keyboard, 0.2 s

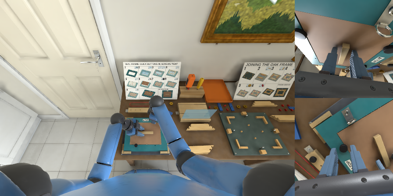R 48 798 377, 0 100 1, -34 1 -94, 31. L -37 814 297, 55 83 0, 0 0 100, 31. Base. Head 0 55. Camera 858, 0 82 57, 100 0 0

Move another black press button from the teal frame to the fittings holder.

R> f6
